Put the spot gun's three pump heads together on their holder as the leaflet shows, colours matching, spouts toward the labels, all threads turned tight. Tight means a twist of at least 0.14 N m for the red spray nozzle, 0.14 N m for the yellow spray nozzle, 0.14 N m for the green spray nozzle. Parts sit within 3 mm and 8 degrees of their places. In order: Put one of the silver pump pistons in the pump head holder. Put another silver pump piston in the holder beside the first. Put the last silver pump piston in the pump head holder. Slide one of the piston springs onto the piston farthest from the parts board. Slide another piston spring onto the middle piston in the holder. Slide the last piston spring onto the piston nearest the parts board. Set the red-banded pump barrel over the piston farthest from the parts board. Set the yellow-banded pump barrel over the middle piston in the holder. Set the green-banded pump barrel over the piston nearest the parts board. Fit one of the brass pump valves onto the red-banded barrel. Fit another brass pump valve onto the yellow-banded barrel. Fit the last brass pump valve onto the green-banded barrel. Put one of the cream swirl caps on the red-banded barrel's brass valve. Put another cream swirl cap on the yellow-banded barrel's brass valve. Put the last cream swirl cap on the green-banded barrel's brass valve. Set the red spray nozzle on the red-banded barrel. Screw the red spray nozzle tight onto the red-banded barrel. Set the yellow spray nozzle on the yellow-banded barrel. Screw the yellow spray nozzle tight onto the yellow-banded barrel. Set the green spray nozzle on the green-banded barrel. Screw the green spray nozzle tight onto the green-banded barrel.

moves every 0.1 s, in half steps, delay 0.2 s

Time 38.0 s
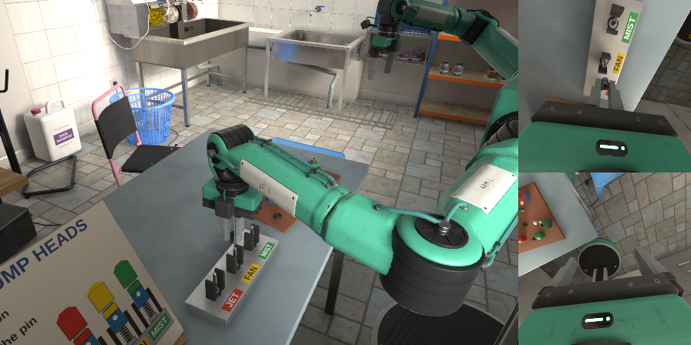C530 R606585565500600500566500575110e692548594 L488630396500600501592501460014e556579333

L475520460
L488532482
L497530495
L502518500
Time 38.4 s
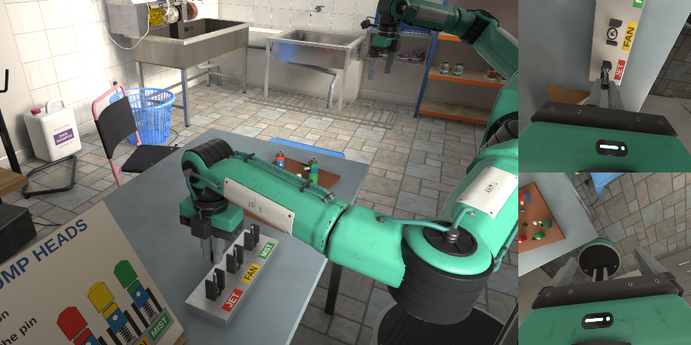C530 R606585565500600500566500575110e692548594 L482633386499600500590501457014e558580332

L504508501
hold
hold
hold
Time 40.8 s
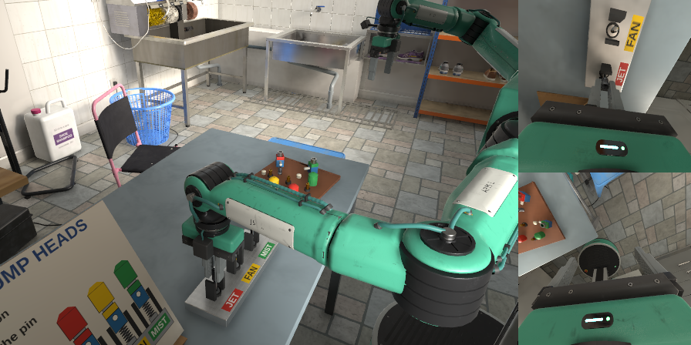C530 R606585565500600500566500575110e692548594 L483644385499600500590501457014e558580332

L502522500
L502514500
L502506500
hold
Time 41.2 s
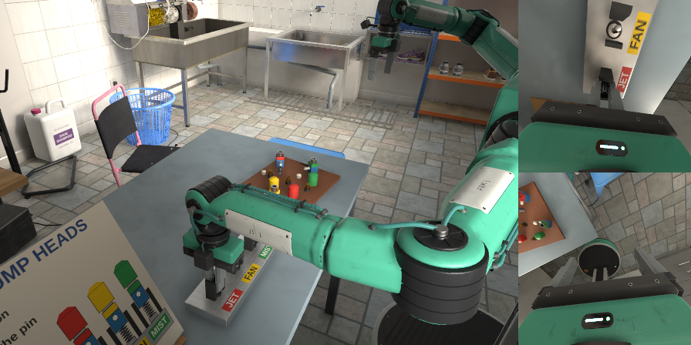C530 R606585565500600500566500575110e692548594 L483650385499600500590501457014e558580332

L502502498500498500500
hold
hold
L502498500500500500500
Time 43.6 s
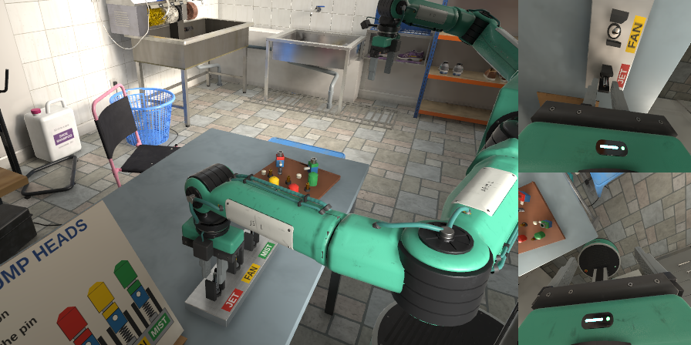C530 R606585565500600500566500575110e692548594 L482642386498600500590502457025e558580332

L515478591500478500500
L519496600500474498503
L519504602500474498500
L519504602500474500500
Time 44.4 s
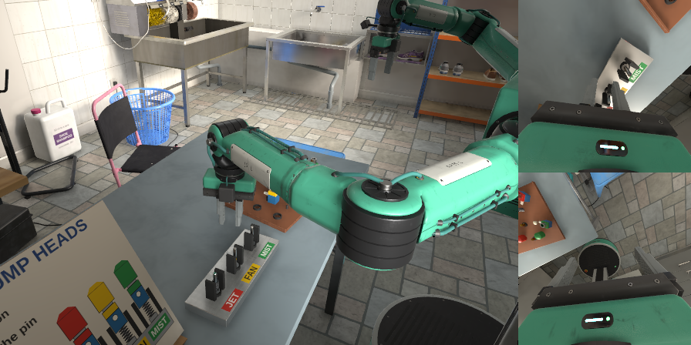C530 R606585565500600500566499575110e692547594 L488636424498600499599502489028e544575348

L517504603500474500500
L519504602500474500500
L520502604502474500500
L519502602502476500500e471488588
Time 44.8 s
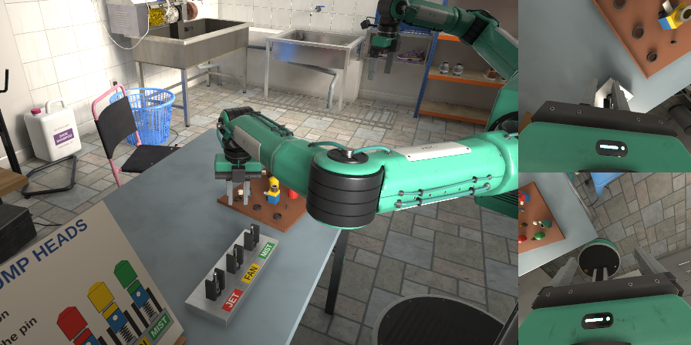C530 R606585565500600500566499575110e692548593 L491638448498600499600502509028e535572364

L517504603500476500500
L517502603500474500500
L517508594502474500500
L515514583502478502500
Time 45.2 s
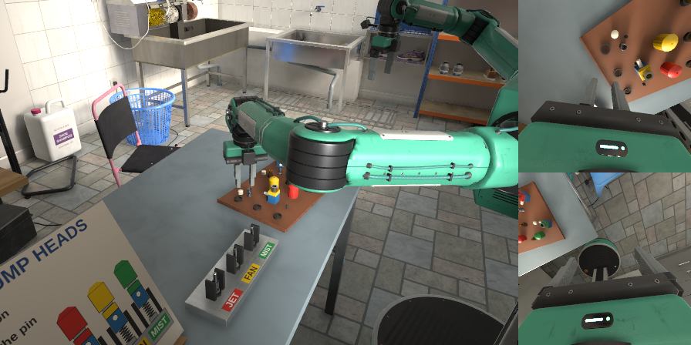C530 R606585565500600500566500575110e692547593 L494639471499600499596501529028e528570383

L511526553500486502500
L508536527e497508535
L504532507e498512519
L500518502e500508508
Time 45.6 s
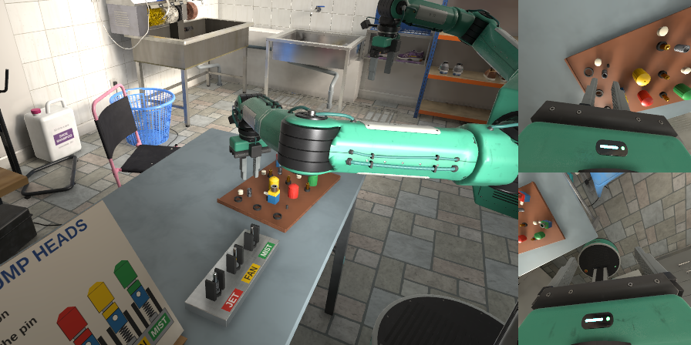C530 R606585565500600500566500575110e692547593 L497644486498600499591502542028e526571399

L502508500e499506506
hold
hold
hold
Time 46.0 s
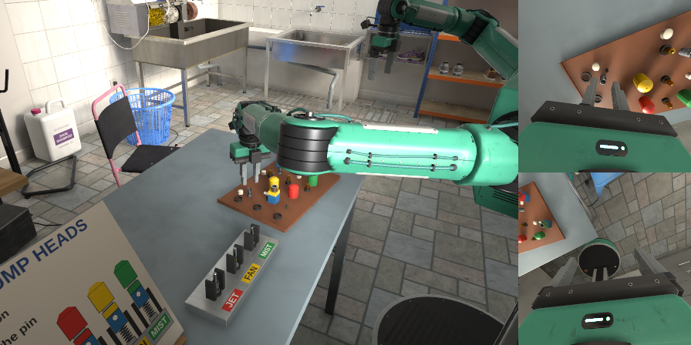C530 R606585565500600500566500575110e692547594 L497648487498600500591502542028e526573401

hold
hold
L502498498
L499498496
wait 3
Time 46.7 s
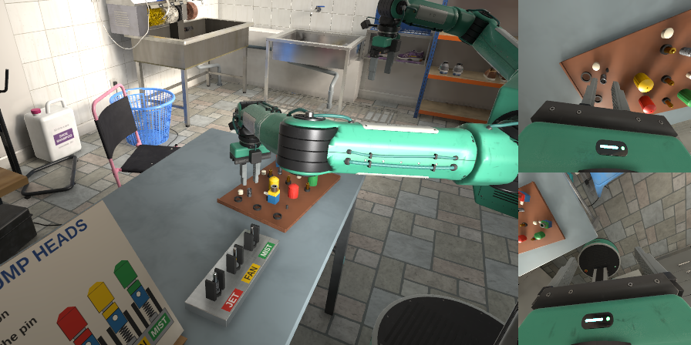C530 R606585565500600500566500575110e692547594 L496648487498600500591502541028e525573401

L503508495
L504520491
L504530491
L503532495
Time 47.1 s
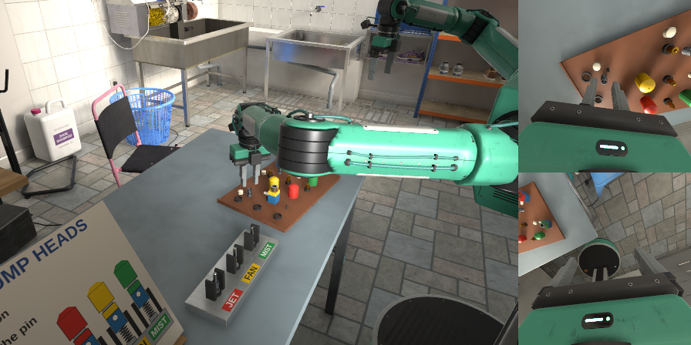C530 R606585565500600500566500575110e692547594 L497650486498600500591502542028e526573401

L502526498
L502514500
L502504500
hold
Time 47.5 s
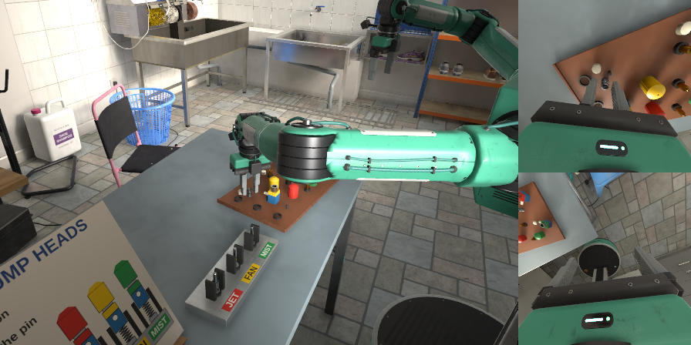C530 R606585565500600500566500575110e692547594 L497656485498600500591502541028e525577401

L502498500500500500483
hold
hold
hold
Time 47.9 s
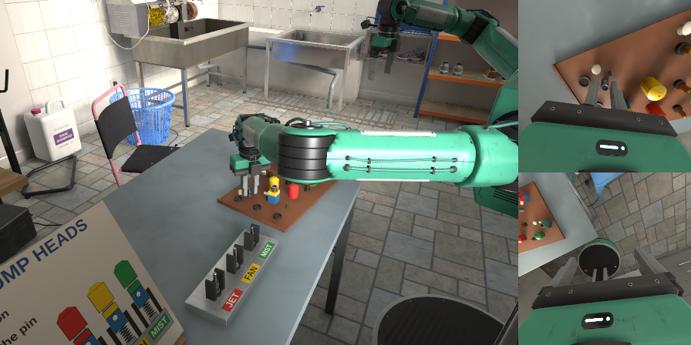C530 R606585565500600500566500575110e692547594 L497657485498600500591502541014e525577401

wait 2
L502480498
L502462489500502500500
L500452459500512500500e504476462
L497452427500522500500
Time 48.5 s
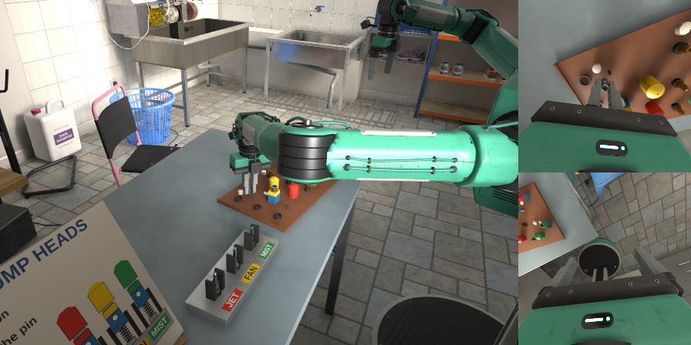C530 R606585565500600500566500575110e692547594 L497653484498600500591502541013e525575399

L495458405500530500500
L493466397500532500500
L495470397500532500500
L495472397500532500500
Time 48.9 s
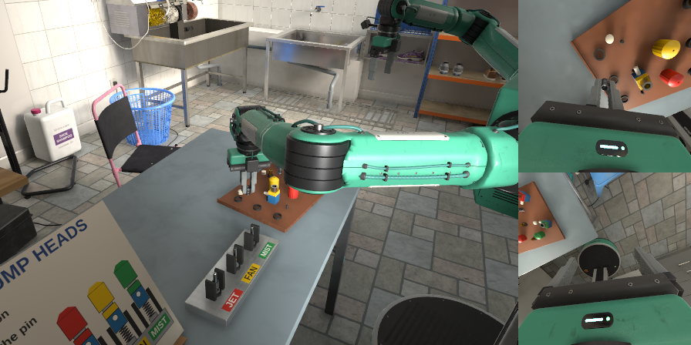C530 R606585565500600500566500575110e692547594 L496645468498600500597502524013e528572386

L495472395498532500500e532494420
L495472397498532500500
L495468399500532500500
L495470397500532500500
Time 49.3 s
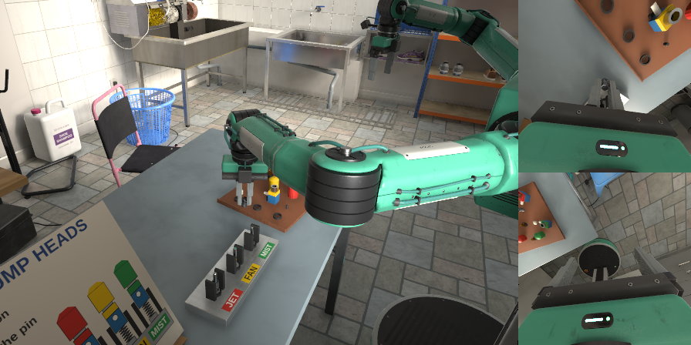C530 R606585565500600500566500575110e692548593 L494639445498600500600502499013e534572365

L495470395498532500500
L495472397498532500500
L494474403500532500500
L497482415500528500500
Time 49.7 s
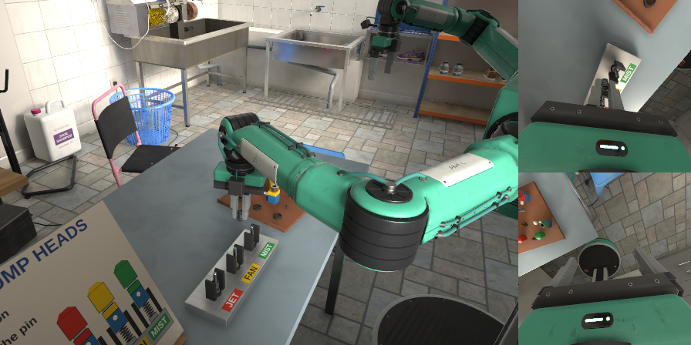C530 R606585565500600500566500575110e692548593 L493633422498600500597502475013e544575347

L498506439498518500500
L499528467498510500500
L501530487
L502520498
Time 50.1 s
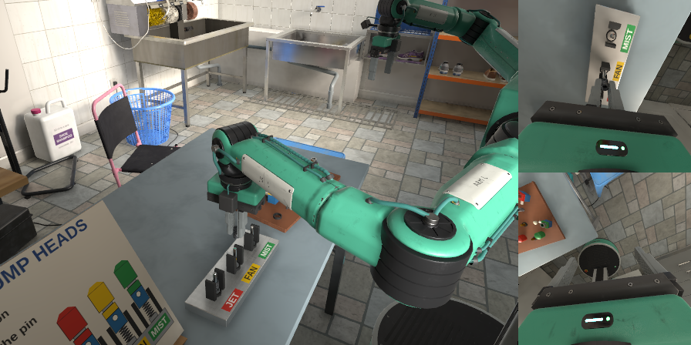C530 R606585565500600500566500575110e692548593 L492632405499600500591501458013e553578337

hold
hold
hold
L502498500
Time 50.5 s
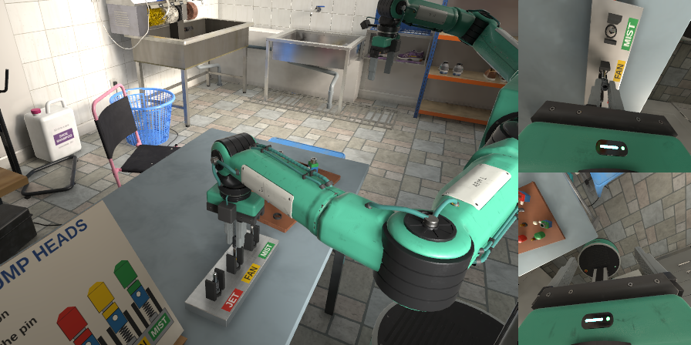C530 R606585565500600500566500575110e692548593 L492637405499600500590501457013e554579336

hold
L504498501
L504498501
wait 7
L502496502
hold
hold
hold
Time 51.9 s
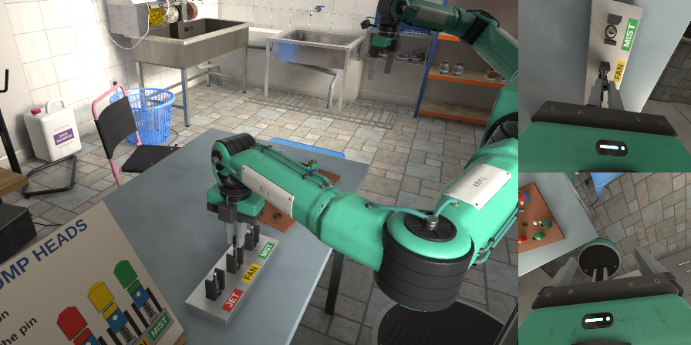C530 R606585565500600500566500575110e692548593 L492637405499600500590501457013e554579336

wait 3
L502502502
L500508502
L500512502
L502516500
L502526500
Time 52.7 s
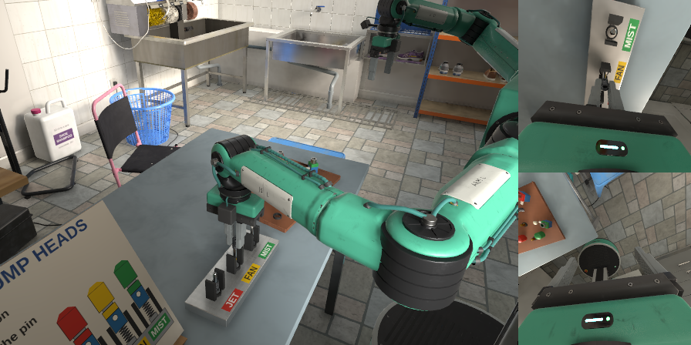C530 R606585565500600500566500575110e692548593 L492638405499600500590501457013e554579336

L502534500
L502536500
L502536500
L502526502
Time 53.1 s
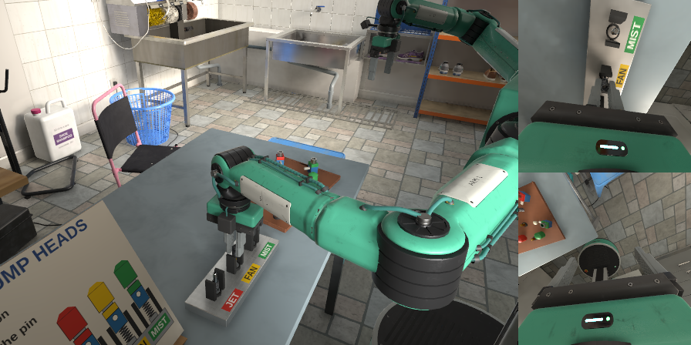C530 R606585565500600500566500575110e692548593 L491645405499600500590501457013e553579337

L504516499
L502506500
L502502500
hold
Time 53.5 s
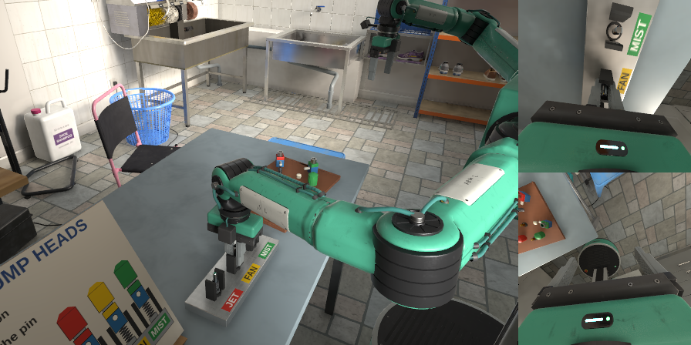C530 R606585565500600500566500575110e692548593 L492651405499600500590501457013e553579337

hold
L504498499500500500511
hold
hold
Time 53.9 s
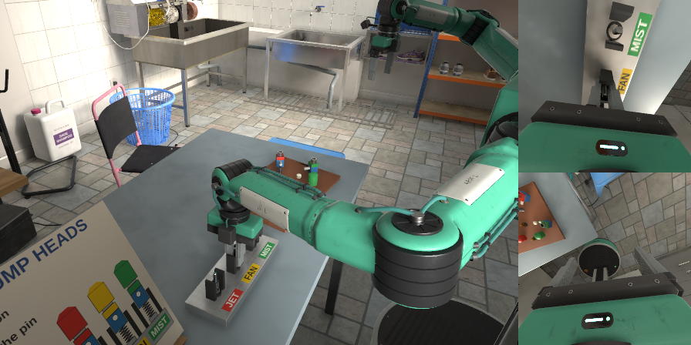C530 R606585565500600500566500575110e692548593 L491651405499600500590501457013e553579337

hold
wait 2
L502482500
L502464500
L504446499
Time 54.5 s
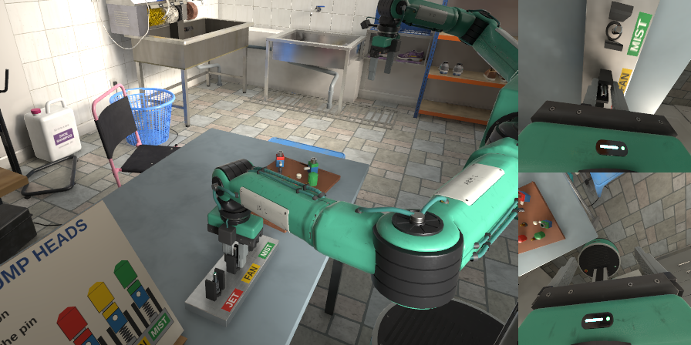C530 R606585565500600500566500575110e692548593 L492651405499600500590501457024e553579337

L505436505
L510440529
L518452558e474484530
L525474581e464480544
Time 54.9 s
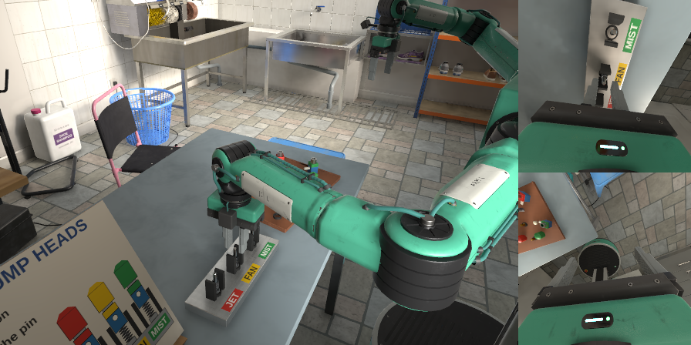C530 R606585565500600500566500575110e692548593 L492639406499600500590501457024e554579336

L527494592500500500503e458482552
L528502596e455480560
L530502596500500500500e456484562
L530502598e455482571
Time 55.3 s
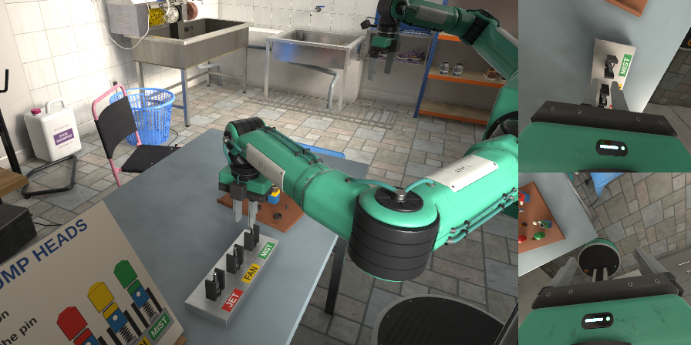C530 R606585565500600500566500575110e692548594 L497635424499600500590501457028e547576344

L530504596
L529502598
L530504596
L530502596
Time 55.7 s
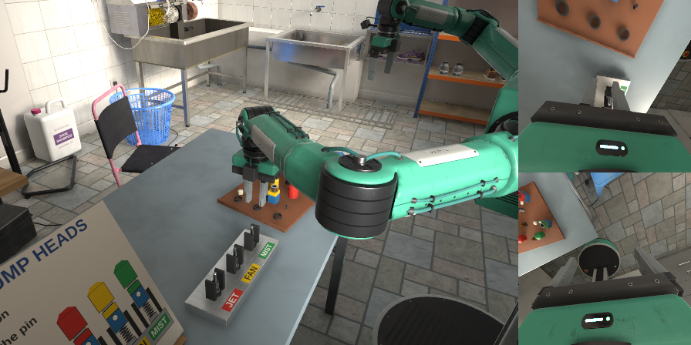C530 R606585565500600500566499575110e692548593 L503636449498600500590501457027e535571363

L529502598
L529502598500500500500e472488594
L530504596e477488597
L528502594e483494593
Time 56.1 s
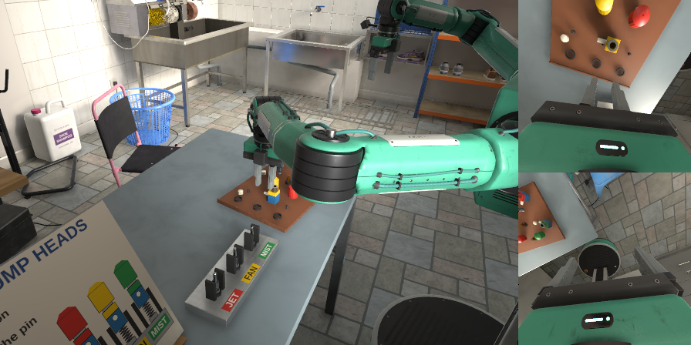C530 R606585565500600500566499575110e692547593 L508637468498600500590501457027e530570376

L528504596e487500595
L529502598e492500598
L530502596e496504599
L530504596e502502598
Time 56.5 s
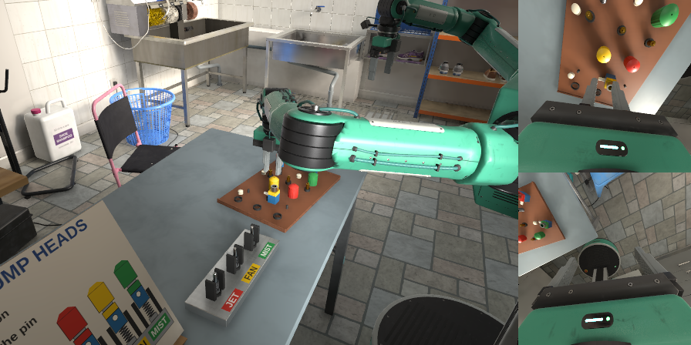C530 R606585565500600500566500575110e692547593 L514638490499600499590501457027e526568397

L528506594
L524508587
L521514573502500500500
L516526546
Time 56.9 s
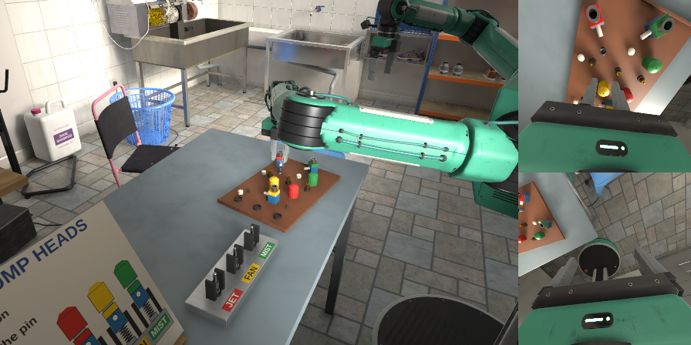C530 R606585565500600500566500575110e692547594 L520640512498600499590501457027e527568418

L508534521
L503530505
L500518500
L502508498e502500508
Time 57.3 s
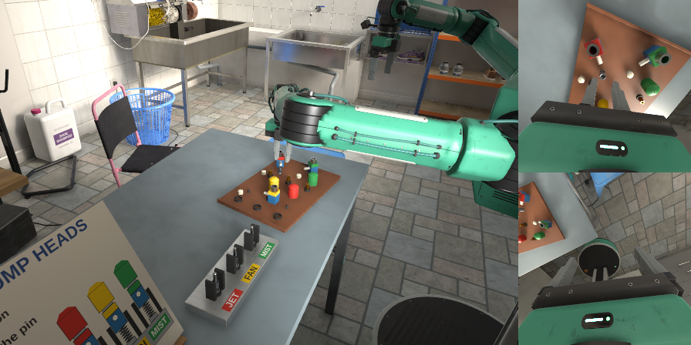C530 R606585565500600500566500575110e692547594 L522646521499600500590501457027e528572430

L502502498
hold
hold
hold
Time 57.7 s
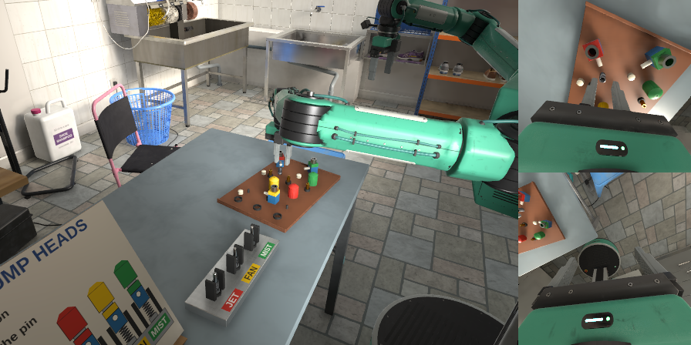C530 R606585565500600500566500575110e692547593 L522648521499600500590501457027e528573431

hold
L500498498
L499498496
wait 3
L500508498
L498520498
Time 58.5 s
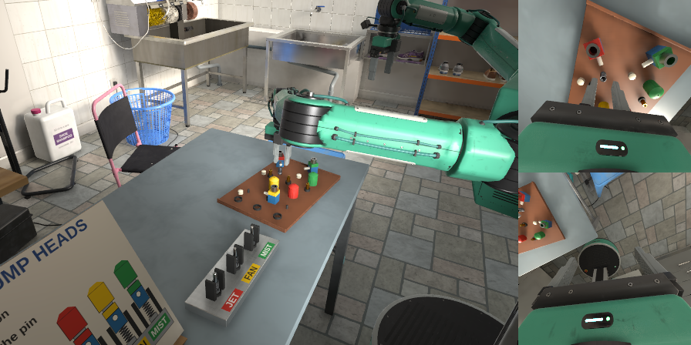C530 R606585565500600500566500575110e692547594 L522648520499600500590501457027e528573430

L498530498
L500532500
L502524500
L502514498
